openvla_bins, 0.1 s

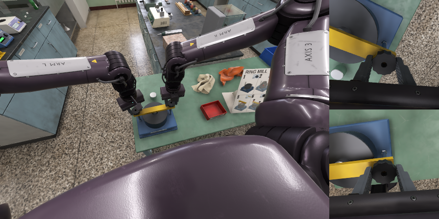R 37 -35 608, 0 51 86, 98 -18 11, 44. L -154 6 585, 0 52 86, -84 46 -28, 42. Base. Head -20 59. Camera 695, 0 -51 -86

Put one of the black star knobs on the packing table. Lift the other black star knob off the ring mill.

128 128 128 128 106 91 80 128 128 128 128 106 91 76 128 128 128 128 128
